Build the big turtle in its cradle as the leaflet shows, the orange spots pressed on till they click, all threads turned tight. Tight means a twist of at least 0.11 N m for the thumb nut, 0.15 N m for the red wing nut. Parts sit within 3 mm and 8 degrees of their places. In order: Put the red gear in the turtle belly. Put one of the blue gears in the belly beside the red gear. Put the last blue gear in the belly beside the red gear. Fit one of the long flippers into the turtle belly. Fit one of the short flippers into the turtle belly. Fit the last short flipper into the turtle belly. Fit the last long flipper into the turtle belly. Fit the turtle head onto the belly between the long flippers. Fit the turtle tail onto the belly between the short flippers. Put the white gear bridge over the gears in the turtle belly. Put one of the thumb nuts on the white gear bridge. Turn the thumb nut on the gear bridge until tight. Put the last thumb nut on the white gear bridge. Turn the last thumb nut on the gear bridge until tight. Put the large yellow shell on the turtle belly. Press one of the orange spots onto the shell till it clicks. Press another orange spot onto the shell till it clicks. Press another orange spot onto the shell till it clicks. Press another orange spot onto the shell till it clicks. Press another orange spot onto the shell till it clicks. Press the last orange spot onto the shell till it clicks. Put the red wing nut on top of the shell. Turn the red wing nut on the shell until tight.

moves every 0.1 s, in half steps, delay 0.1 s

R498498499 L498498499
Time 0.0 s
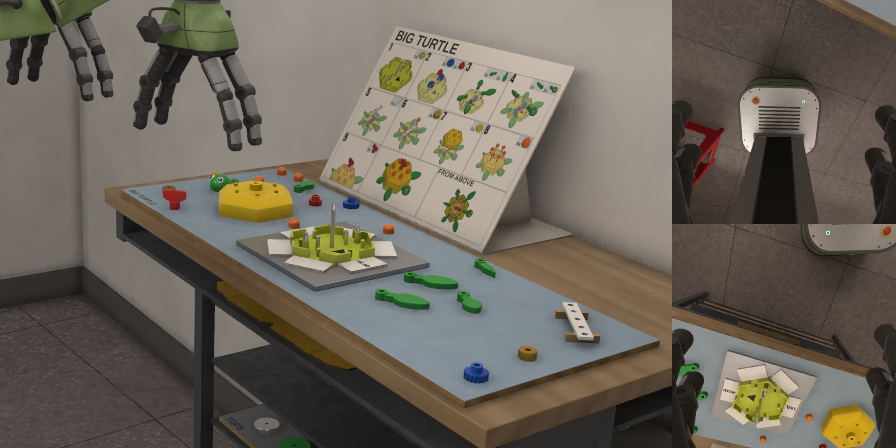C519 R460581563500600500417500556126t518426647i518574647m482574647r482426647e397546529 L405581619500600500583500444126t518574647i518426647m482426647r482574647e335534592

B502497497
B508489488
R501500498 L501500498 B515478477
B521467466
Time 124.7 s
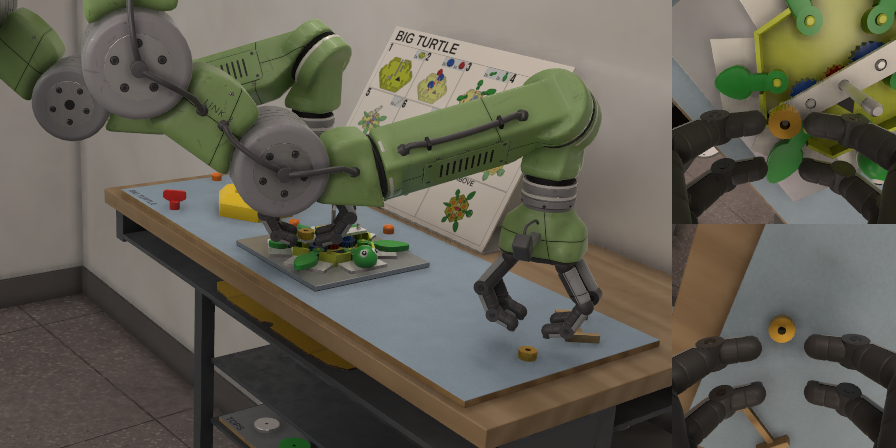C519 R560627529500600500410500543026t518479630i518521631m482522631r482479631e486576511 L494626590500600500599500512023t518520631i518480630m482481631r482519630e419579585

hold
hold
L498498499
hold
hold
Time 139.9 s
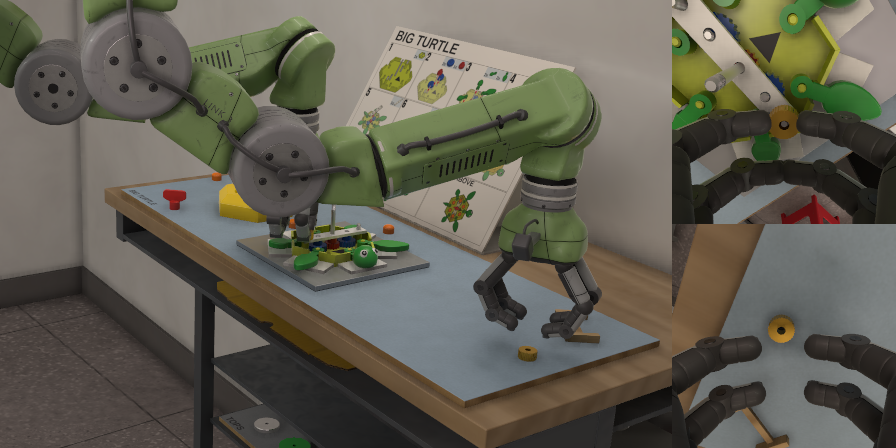C519 R560627529500600500410500543026t518479630i518521631m482522631r482479631e486576511 L489626595501600500486500401014t519515631i518484631m482494627r482506628e413574586

hold
hold
R498508499 Lt499494496i500512494m500505497r500495497
R498520499 L496498499t500498499i500505498m500502499r500498499
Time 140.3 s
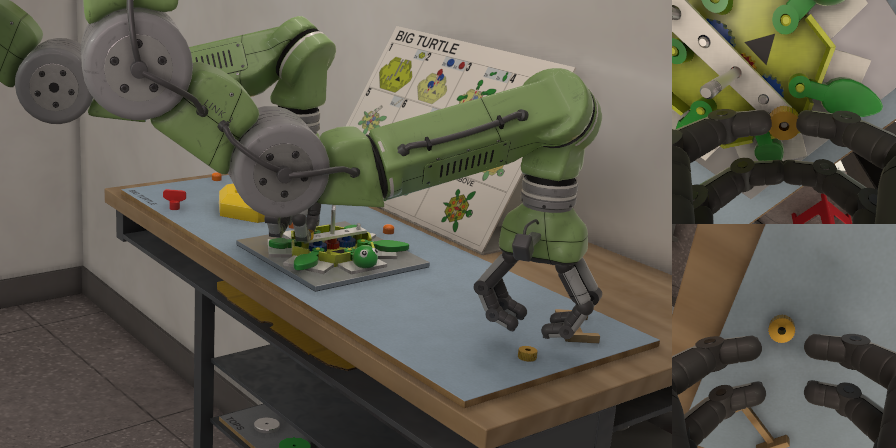C519 R561627529500600500410500543026t518479630i518521631m482522631r482479631e486576511 L490626595501600500482500402014t519515631i518484631m482494627r482506628e413574586

R498526499 Lt500501500i500499500m500499500r500501500
R498526499 L496494499t500501500r500501500
R496520499 L496480499t500502500i500498500m500498500r500502500
R496512499 L495466505500498500500t500502500i500498500m500498500r500502500
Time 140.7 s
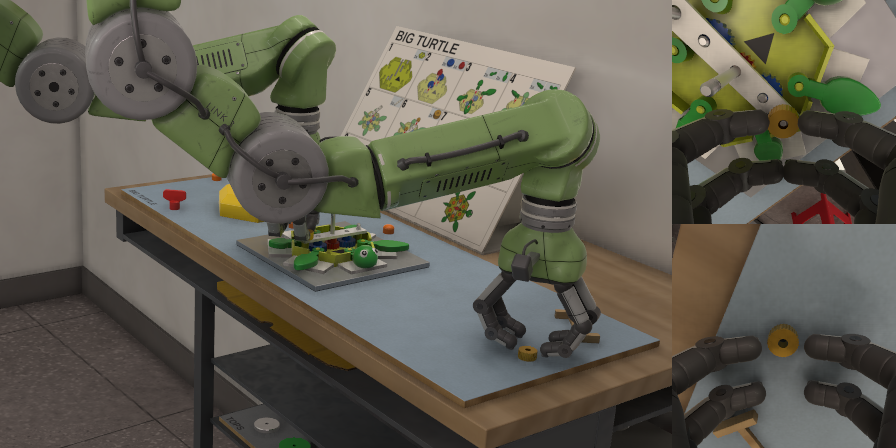C519 R560634529500600500410500543026t518479630i518521631m482522631r482479631e486578511 L489624595501600500481500402018t519516631i518482632m482493628r482508628e413573586

L486460529500486500500t500505500i500495500m500492501r500507501
R498500501 L474462555500474500500t500505500i500495500m500489502r500511502
Re502502501 L466476578500464500500t500503500i500498499m500489502r500511502e486482513
L463492589500458500500
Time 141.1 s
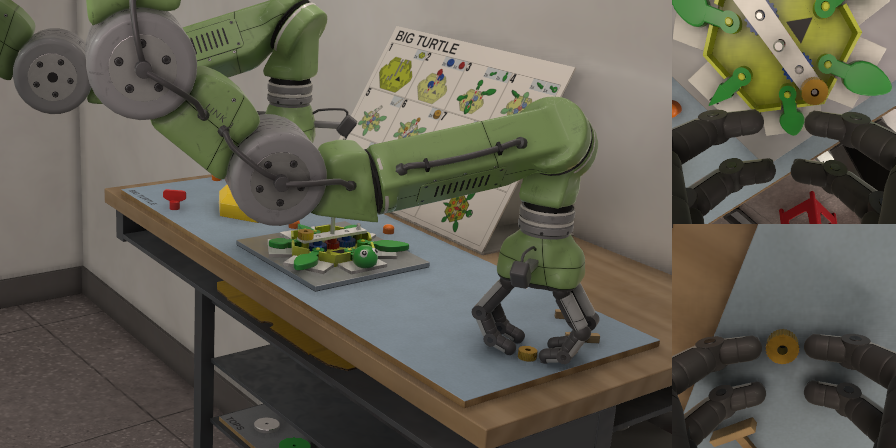C519 R561635529500600500410500543026t518479630i518521630m482522630r482479631e485578511 L486617603501600500495500400027t519521631i518478632m482485629r482515629e412571587

L460502592499456502500m500496501
L460504592501456502500
L462504591502458501500
L462504591502458501500
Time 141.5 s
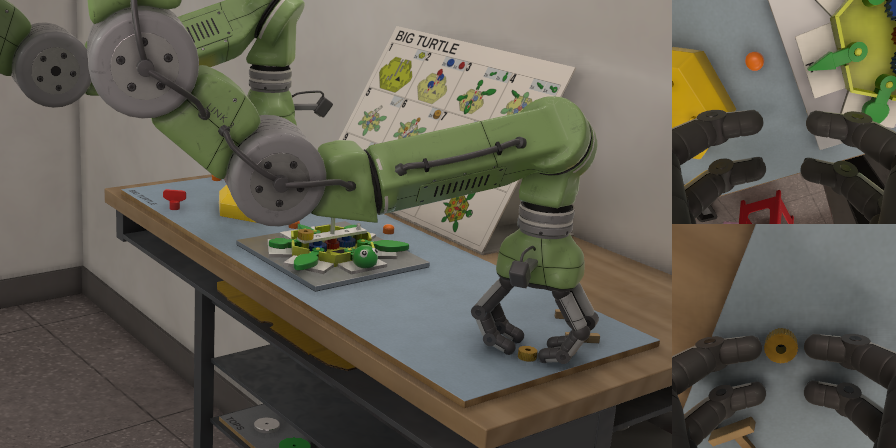C519 R560635529500600500410500543026t518479630i518521630m482522630r482479631e485579511 L478617623501600499527499404027t519521631i518479631m482480630r482520630e409570590

L462504591502456501500
L465504588502458501500
L473502567502468501500
L482500543502480501500
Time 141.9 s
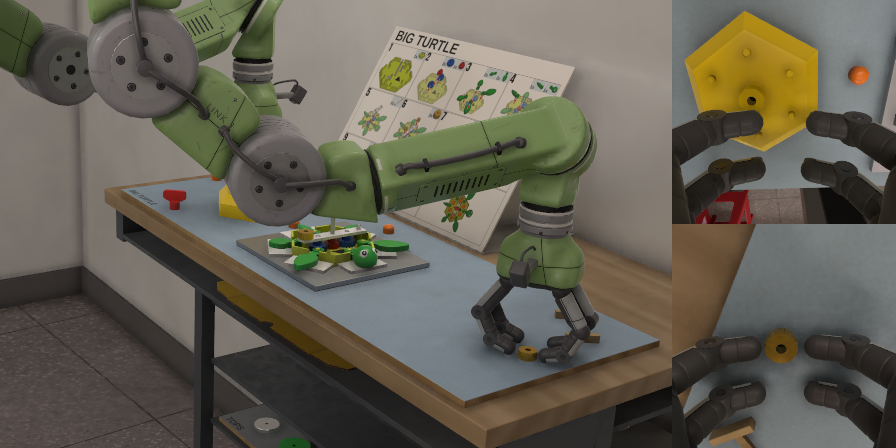C519 R560635529500600500410500543026t518479630i518521631m482522630r482479631e485579511 L471618642501600500556499417027t519521631i518479631m482480630r482520630e410570595

L491500518
L496498505500498500500
L498498499
hold
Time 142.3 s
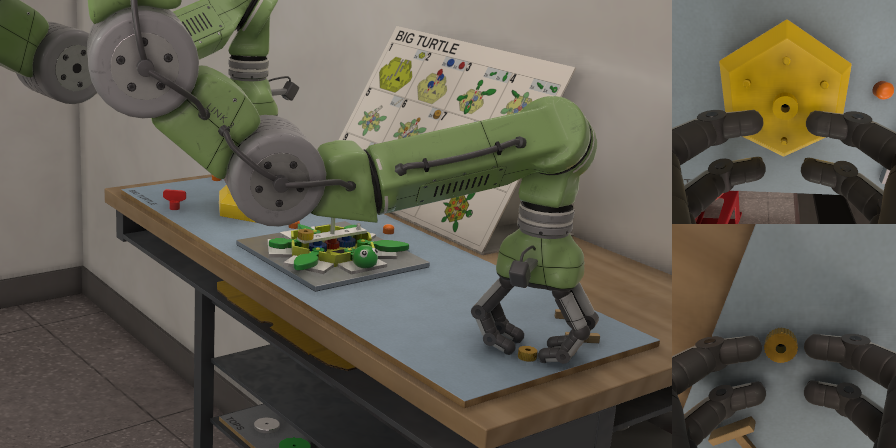C519 R560635529500600500410500543026t518479630i518521631m482522630r482479631e485579511 L469619646501600499561499421027t519521631i518479631m482480630r482520630e411570597

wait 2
Rt500505500i500495500m500495500r500505500
hold
Ri500495500m500495500r500505500
Rt500503500i500495500m500495500r500505500
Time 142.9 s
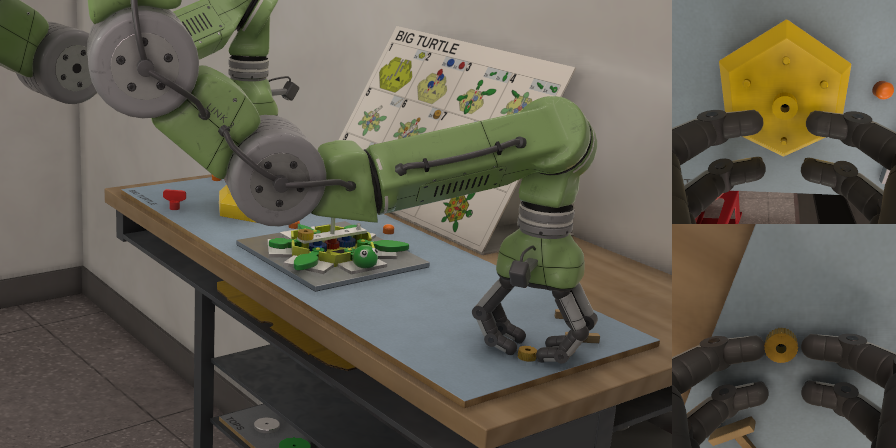C519 R560635529500600500410500543020t518482630i518518631m482519631r482482631e485579511 L469619646500600500561499421027t519521631i518479631m482480630r482520630e411570597

Rt500498500i500499500m500495500r500505500
Rt500499500i500497499m500498499r500502499
Rt500503498i500493496m500495497r500505497
Rt500507496i500488493m500492494r500508494
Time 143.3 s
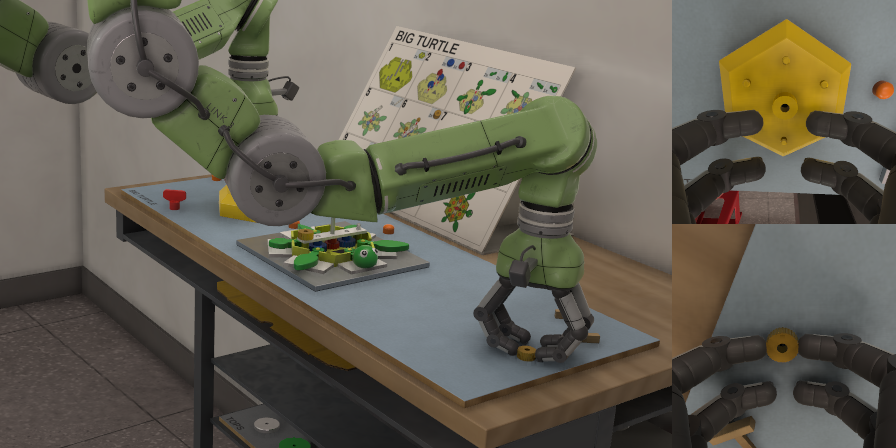C519 R560634529500600500410500543018t518482630i518516631m482513630r482487630e485579511 L469619646500600500561499421027t519521631i518479631m482480630r482520630e411570597

Rt500507496m500491495r500509495
Rt500509496i500488494m500492496r500508496
Ri500487495m500495499r500505499
Rt500509497m500495499r500505499
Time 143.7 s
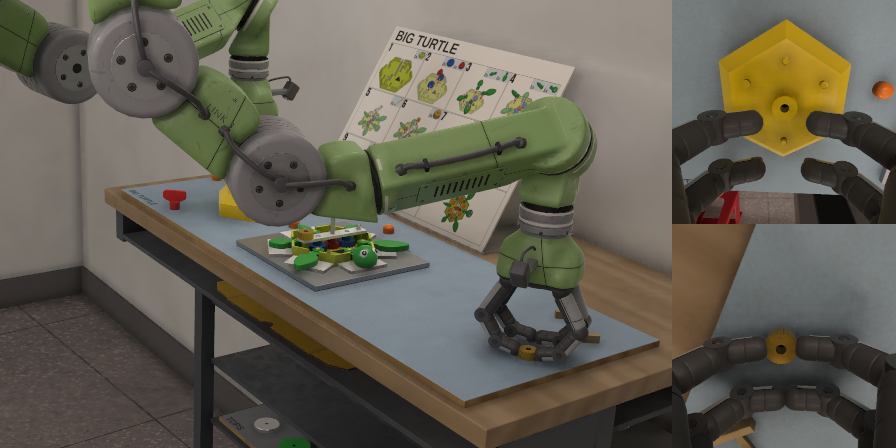C519 R560635529500600500410500543015t519483629i518514629m482507626r482494626e485579511 L469619646500600500561499421027t519521631i518479631m482480630r482520630e411570597

hold
hold
R498490501t500507496i500488494m500497498r500503498
R495474505500498500500t500506497i500490495m500499499r500501499
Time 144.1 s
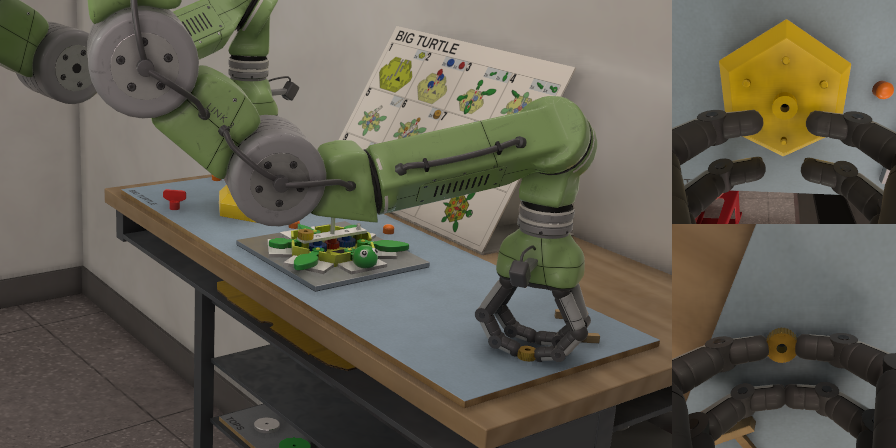C519 R560634529500600500410500543014t519484630i518514631m482506627r482494627e485579511 L469619646500600500561499421027t519521631i518479631m482480630r482520630e411570597

R483460524500494500500t500505498i500491496m500499500
R461452558500488500500i500492496m500501500r500499500
R448452583500482500500t500504498m500501501r500499501
R443456592499480502500i500493497
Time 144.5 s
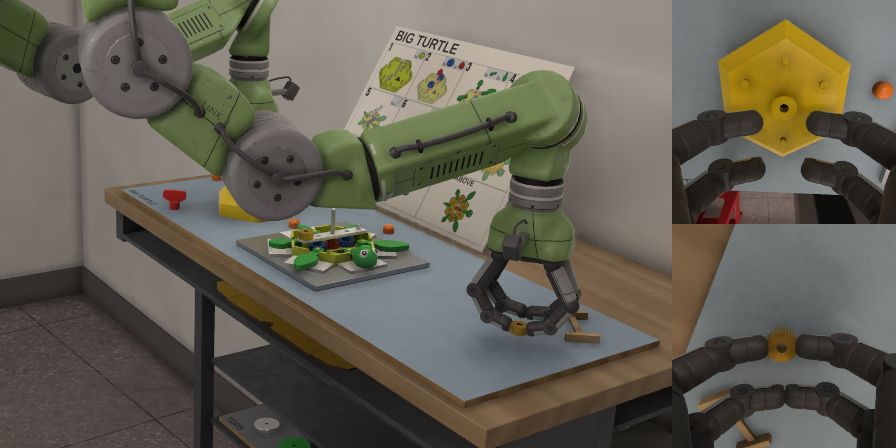C519 R557627535501600500408501539015t519484631i518514631m482507627r482493627e483577513 L469619646500600500561499421027t519521631i518479631m482480630r482520630e411570597

R442460594499478502500
R440464595499478502500
R441464593502480501500
R441462593502480501500
